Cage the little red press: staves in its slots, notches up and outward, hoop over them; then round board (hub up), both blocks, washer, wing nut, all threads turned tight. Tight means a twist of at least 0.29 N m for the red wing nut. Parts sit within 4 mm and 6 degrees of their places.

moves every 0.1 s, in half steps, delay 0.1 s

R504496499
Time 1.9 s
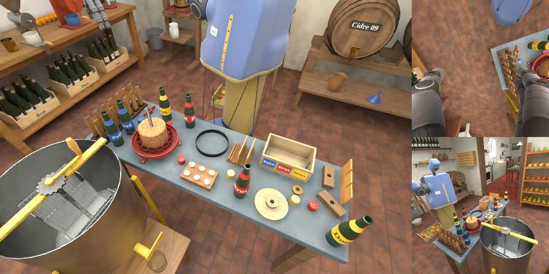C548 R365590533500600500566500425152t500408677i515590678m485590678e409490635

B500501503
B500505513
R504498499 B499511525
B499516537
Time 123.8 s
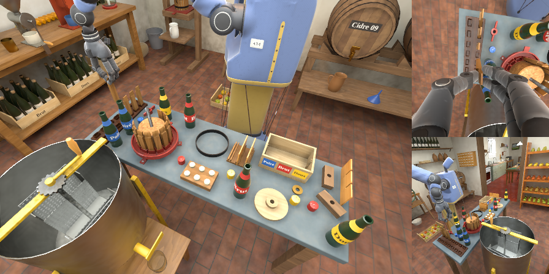C548 R392622458501600499593498464003t500487677i515512678m485513678e426495558

R558428427501490502500e504486448
R570462412501490502500e484510436
R571500408500490500500
R570530410500490500500
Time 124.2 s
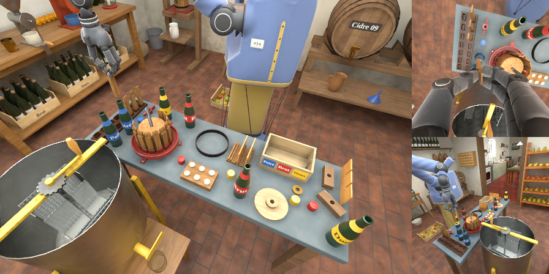C548 R405609440500600500596500472003t500487677i515512678m485513678e427493544

R562562425500492500500
R546586447498494501500
R524600476497494499500
R509602495497496499500
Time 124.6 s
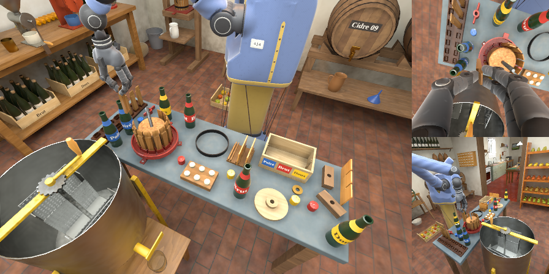C548 R416622426499600501597501477003t500487677i515512678m485513678e424496531

R503592503
R503576503
R503560503
R503544503
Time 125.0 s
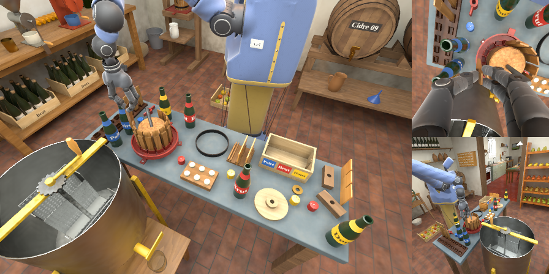C548 R417642425500600501598500479003t500487677i515512678m485513678e417505524

R503520501
R503502501
hold
hold
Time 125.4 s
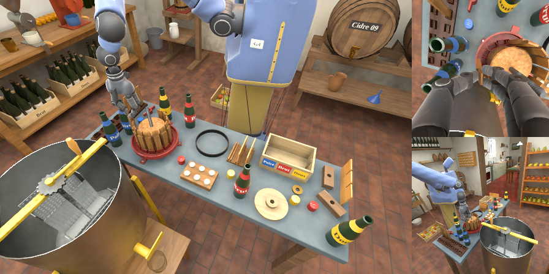C548 R417649425500600500598500478003t500487677i515512678m485513678e415509523

R516502497498506501500
R529508493496510501500
R528508495
R521504500499502498500
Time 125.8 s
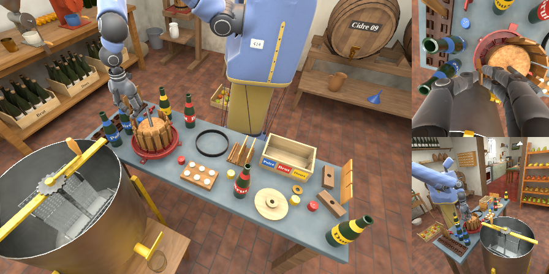C548 R420650424499600499597500475003t500487677i515512678m485513678e414510523

R511502501
R504504501
R503506501
R503508501
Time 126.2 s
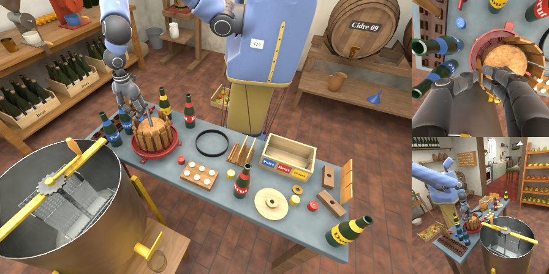C548 R422652424500600499596499474003t500487677i515512678m485513678e414511522

R503510501
R503512501e498506488
R501514502e496508489
R501514502
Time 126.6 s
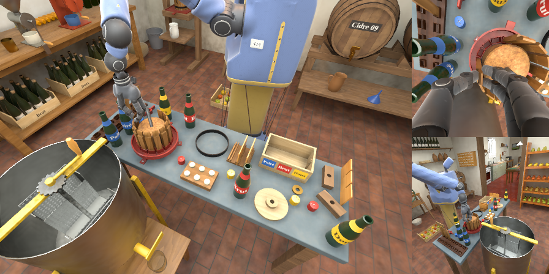C548 R422655424500600499597499474003t500487677i515512678m485513678e413512520

R501514502
R501510502499500498500
R501504502
hold
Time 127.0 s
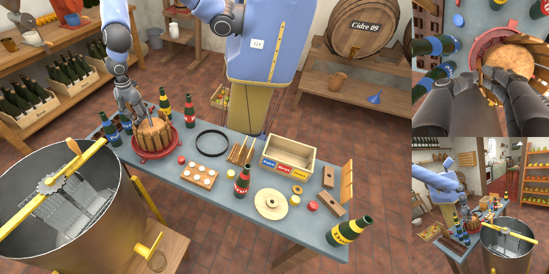C548 R422658424501600499596499474003t500487677i515512678m485513678e412513519

Ri500494498m500494498
hold
Rt500506498i500496499m500495498
Rt500502499i500498499m500498499
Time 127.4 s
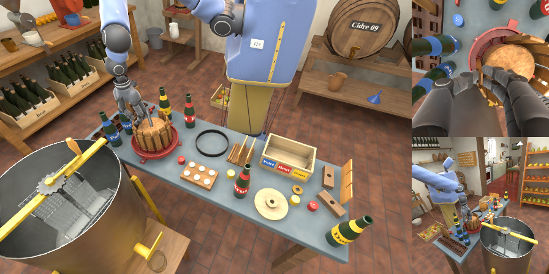C548 R422659424501600499596498474003t500487677i515512678m485513678e412514519

Rt500499500i500501500m500501500
Rt500498500i500502500m500502500
Rt500497500i500503500m500504500
Rt500496500i500504500m500505500
Rt500494500i500506500m500505500
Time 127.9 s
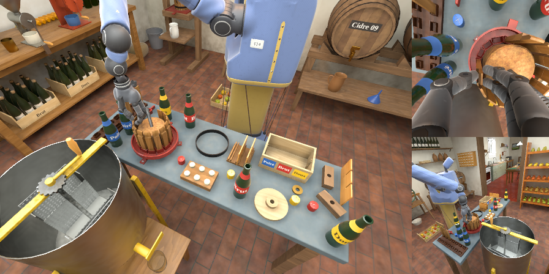C548 R422659424501600499596498474009t500484677i515515678m485516678e412514519

hold
hold
hold
R503494503
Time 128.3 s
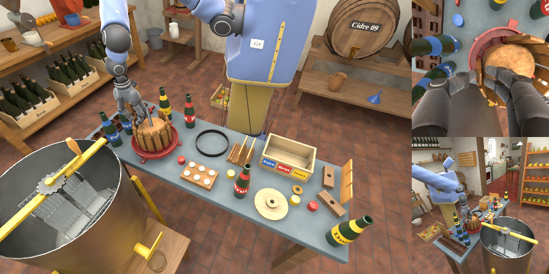C548 R422659424501600499596498474019t500479677i515520678m485520678e412514519

R503474503
R503450501
R501426504
R497414511500502500500
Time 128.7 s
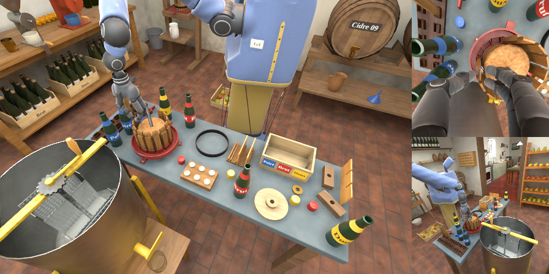C548 R422652424501600499597498474019t500478677i515520678m485520678e413511522

R483422539500506500500
R467438567500506500500e523462572
R454462591502508499500e528460579
R450482604502510499500e513486586
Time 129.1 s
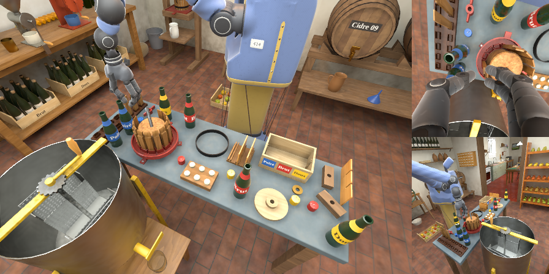C548 R416636434501600498595498470019t500478677i515520678m485520678e417504536

R445504610502510499500e496512594
R441520611502510499500e495520590
R447534603502508499500e495522575
R453544595502508499500e494524561
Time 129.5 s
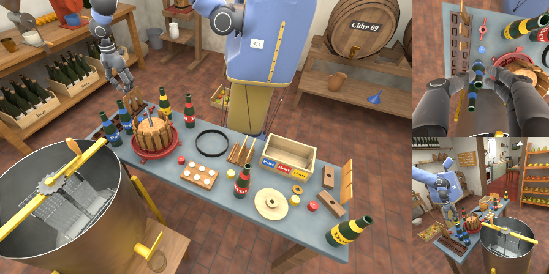C548 R403639458503600498593497463019t500478677i515520678m485520678e419503557

R464550577502508499500e482540548
R473556555503506501500e474548531
R486556534
R494550514503502501500
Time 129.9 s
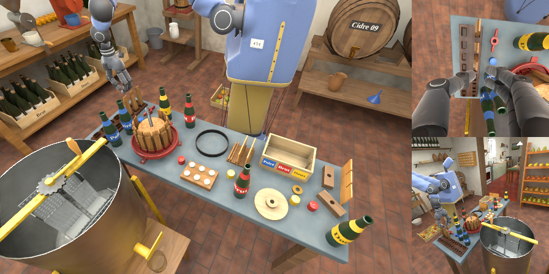C548 R395651473503600498591496459019t500478677i515520678m485520678e416511569

R501530504
R503510501
hold
hold
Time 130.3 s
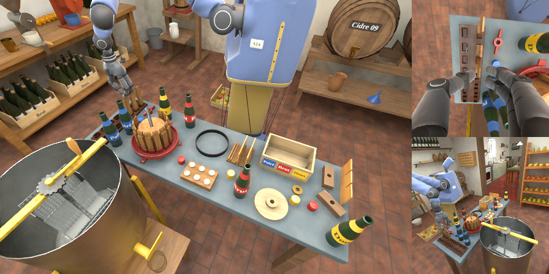C548 R395657474503600499591497458019t500478677i515520678m485520678e413515569

R503500501
R501512502498500501500
R498526501
R499532503
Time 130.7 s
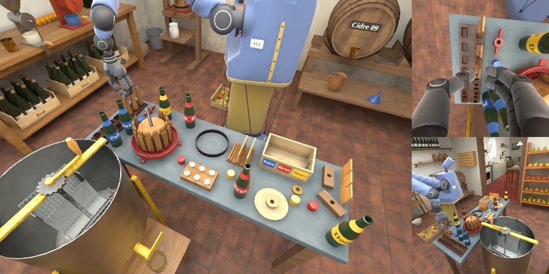C548 R394659474503600498591497458019t500478677i515520678m485520678e413516569

R501530502
R503520501
R504512501
R504504501
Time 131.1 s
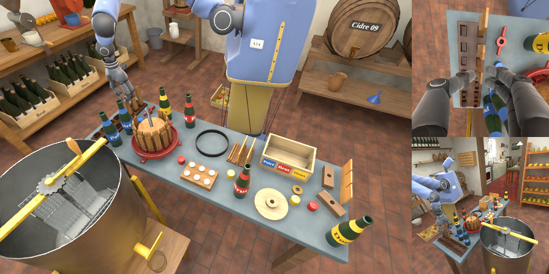C548 R394666474503600498591497458019t500478677i515520678m485520678e410520567

hold
hold
Rt500505500i500495500m500496500
Rt500506500i500494500m500495500
Ri500494500m500495500
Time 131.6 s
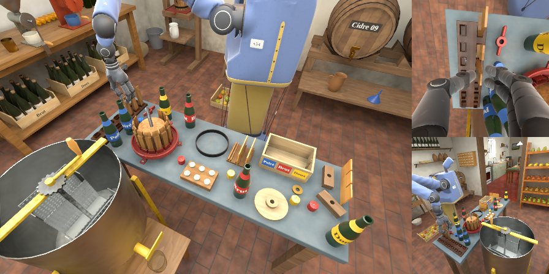C548 R394666474503600498591497458015t500480677i515518679m485518678e409520567

Rt500506500i500494500m500495500
Rt500506500i500494500m500495500
Rt500506500i500494500m500495500
Rt500502499i500497499m500499499
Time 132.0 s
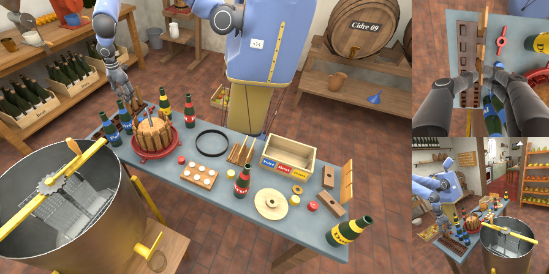C548 R394666474503600498591497458005t500486678i515513679m485514679e410520567

Rt500505497i500495497m500497498
Rt500508496i500493496m500495497
Rt500509496m500494498
R503492501
R503470501
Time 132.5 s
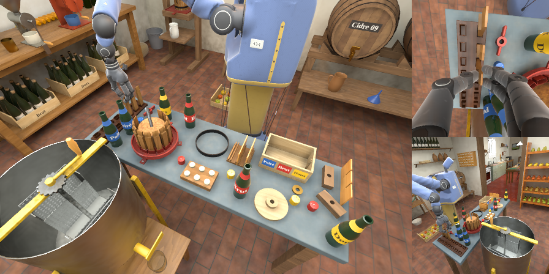C548 R394666474503600498591497458003t500487677i515512678m485513678e409521567

R504444499500502500500
R511422490500504500500
R521408474501506502500e523460495
R535400453501508502500e520460479
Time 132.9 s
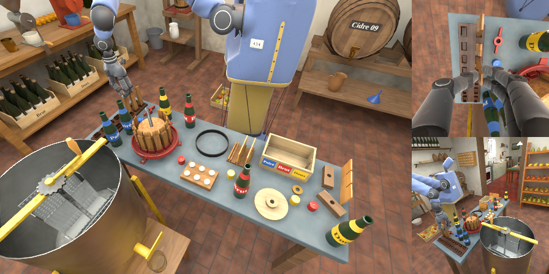C548 R396653472503600498590497456003t500487677i515512678m485513678e415512569

R547398439503510501500e516464465
R553404428502510499500e514466453
R555410423502512499500e516464445
R560414418500514500500e517462436
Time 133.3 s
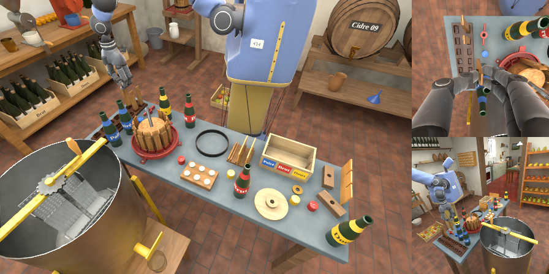C548 R404634460501600499587498451003t500487677i515512678m485513678e418505563

R563426415501512502500
R563462417500512500500
R557504423500512500500
R532558456500508500500
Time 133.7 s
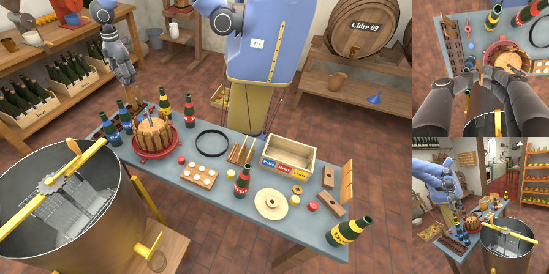C548 R418620441500600500582500442003t500487677i515512678m485513678e423497547

R510596486499506498500
R501600504
R500584506
R504564505e475536481
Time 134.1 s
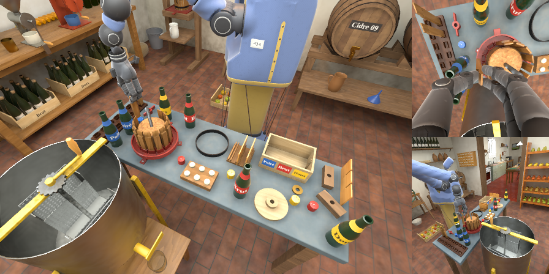C548 R421637435500600501579500438003t500487677i515512678m485513678e417504535

R505546503
R504524501
hold
hold
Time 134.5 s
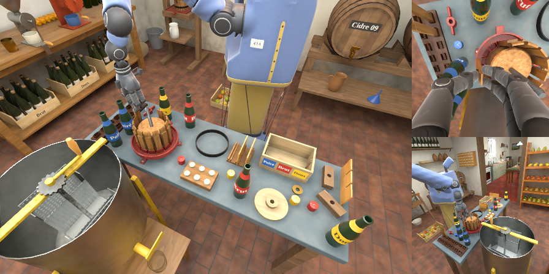C548 R422649435500600501579500438003t500487677i515512678m485513678e413509532

hold
R512500492496504501500
R524506482494508502500
R524506484496506501500
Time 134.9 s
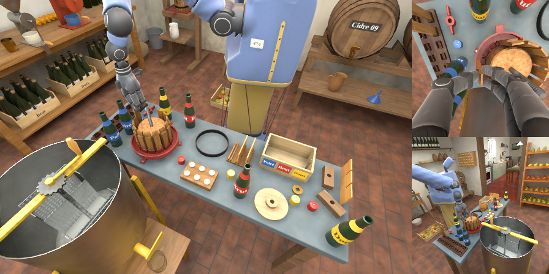C548 R422649434500600499578499437003t500487677i515512678m485513678e413510532

R518504490
R511504496
R506506500
R503506501
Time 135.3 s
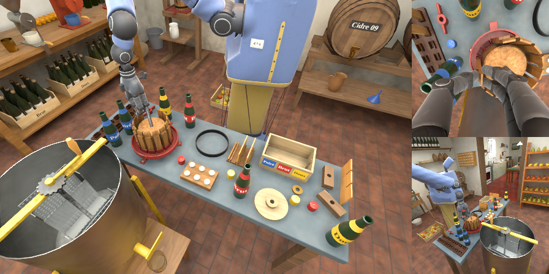C548 R426651431499600498576499435003t500487677i515512678m485513678e413511529

R503506501
R503508501
R501512502
R501514502
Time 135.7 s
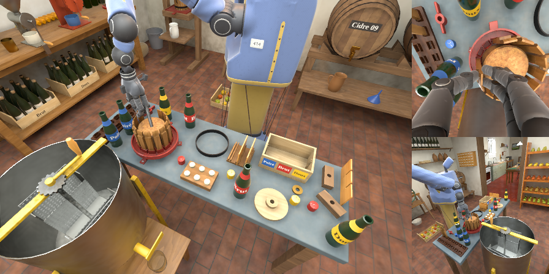C548 R426653431500600498576499435003t500487677i515512678m485513678e412512528

R501516504498500501500
R501514504
R499510504497500499500
R501504502
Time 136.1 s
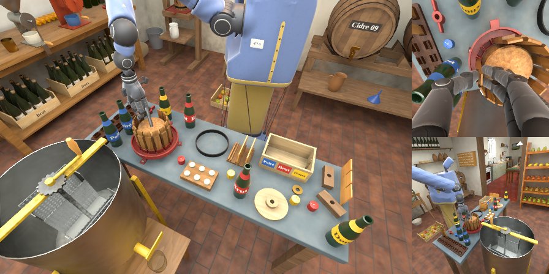C548 R426657432500600497576498435003t500487677i515512678m485513678e410514528

hold
hold
hold
Rt500504498i500497499m500497499
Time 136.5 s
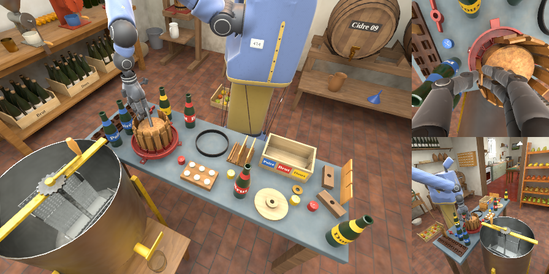C548 R426658432500600496576497435003t500487677i515512678m485513678e410516529

Rt500499500i500499500m500499500
Rt500498500i500501500m500502500
Rt500498500i500503500m500503500
Rt500497500i500504500m500504500
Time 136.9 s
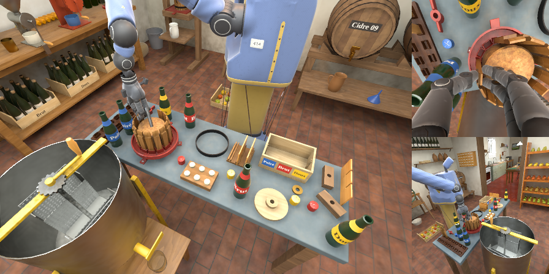C548 R426658432500600496576497435007t500484677i515513679m485514678e410516529

Rt500494500i500507500m500507500
Rm500504500
hold
hold
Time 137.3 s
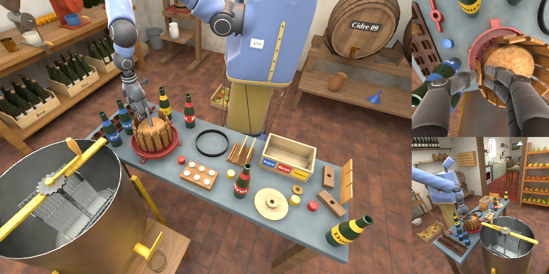C548 R426658432500600496576497435017t500480677i515518678m485519678e410516529

hold
R503486501
R503464501
R501440504
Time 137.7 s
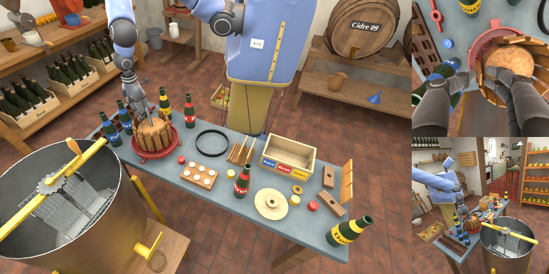C548 R426658432500600496576497435019t500478677i515520679m485520678e410515529

R501422508502498499500
R490428528502496499500e536446535
R474454563502492499500e552430551
R462474590500490500500e539452576
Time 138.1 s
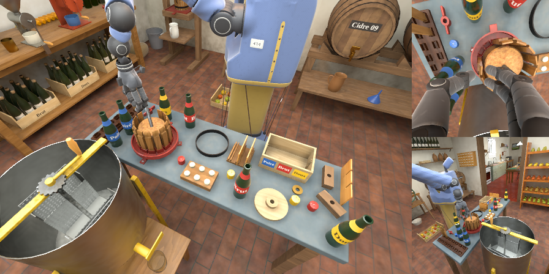C548 R424644434501600497577497437019t500478677i515520679m485520678e415507536

R454490605500488500500e515488592
R450504613502484499500e507502594
R451514610502484499500e510504583
R455520607504484499500e514502571
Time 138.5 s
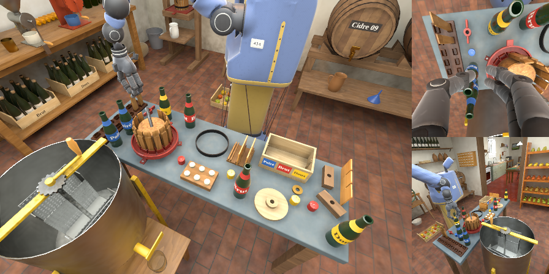C548 R414641456502600496583497444019t500478677i515520679m485520678e421500556

R457524602504486499500e513502559
R463530588503488501500e508504546
R469536573503490501500
R478540555503492501500
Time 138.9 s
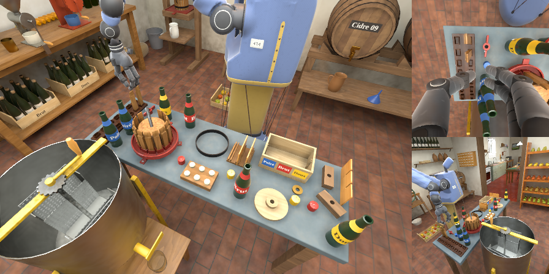C548 R404647478503600497589496454019t500478677i515520679m485520678e424501571

R488538529
R495534512501498502500
R501518504
hold
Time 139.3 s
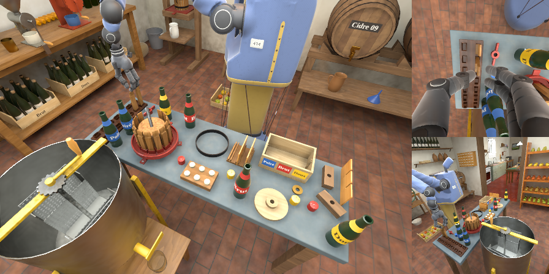C548 R400656485503600498590496457019t500478677i515520679m485520678e422504574

hold
hold
R501510502502498499500
R496526501
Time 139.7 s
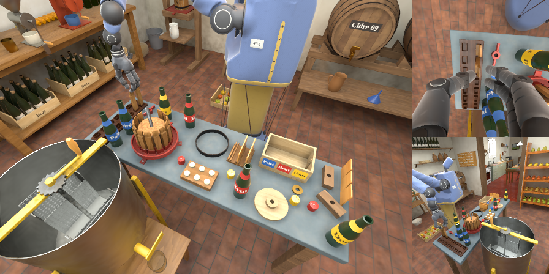C548 R400657486503600498590497457019t500478677i515520679m485520678e422504574

R498532501499500498500
R501528502
R503520501
R504512501
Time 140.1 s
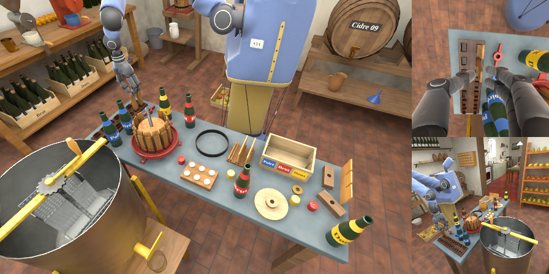C548 R399664486504600499591496458019t500478677i515520679m485520678e418508572

R504504501
hold
hold
Rt500506500i500494500m500495500
hold
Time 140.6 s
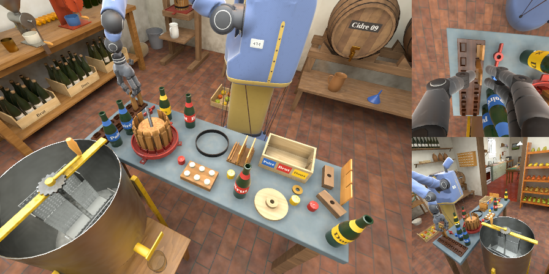C548 R400666486504600499591496458019t500478677i515520679m485520678e417510571

Rt500506500i500494500m500494500
Rt500506500i500493500m500494500
Rt500506500i500494500m500494500
R503498501t500501499i500497499m500494499
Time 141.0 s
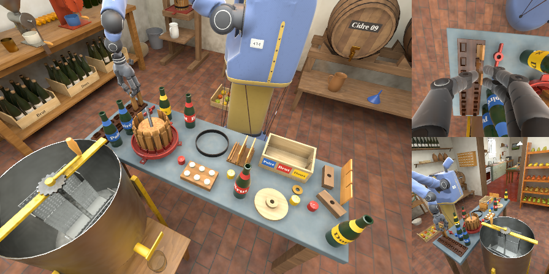C548 R400666486504600499591496458006t500485677i515514679m485514678e417510571

R503498501t500504498i500497498m500497499
Rt500507496i500495497m500496497
Rt500510496i500494497m500495497
hold
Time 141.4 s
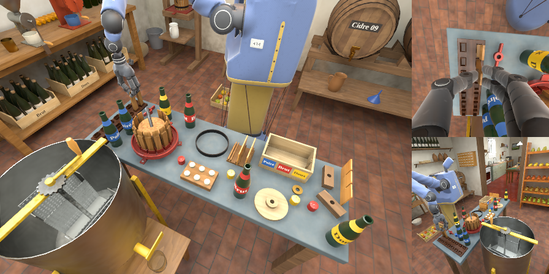C548 R400666486504600499591496458004t500485677i515512678m485512678e417510571

R503482501
R503456501i500493498
R507428496501504502500e530462507
R516410484501512502500e535456505
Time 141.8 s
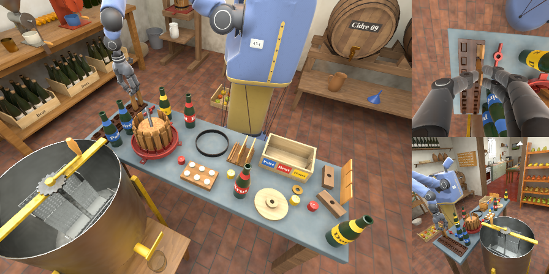C548 R400662486504600499591496458003t500486677i515512678m485512678e419508572

R529400466500520500500e531462498
R542400442500526500500e522470484
R552408427503532501500
R561416415503536501500
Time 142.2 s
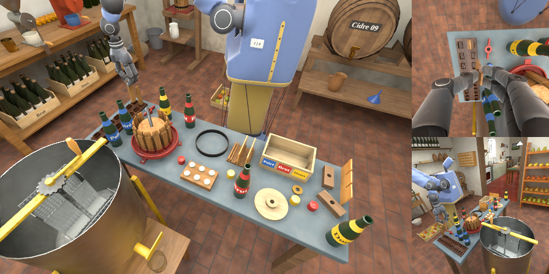C548 R405641478502600498584497446003t500486677i515512679m485512678e427498572

R565422408500538500500e495492447
R568430405500538500500e474514445
R569446402500538500500e473514429
R571470400500536500500
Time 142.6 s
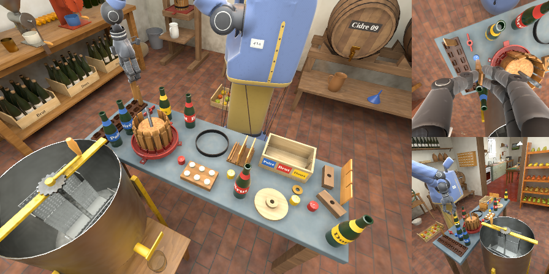C548 R419625458500600499566499425003t500486677i515512679m485512678e427495561

R556514421500530500500
R529572461500522500500
R506602494499514498500
R499598504
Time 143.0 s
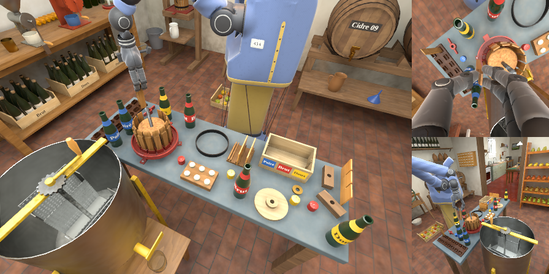C548 R430628442499600501547501412003t500486677i515512679m485512678e423496543

R502578506
R505558503e475534481
R504536501
R503514501
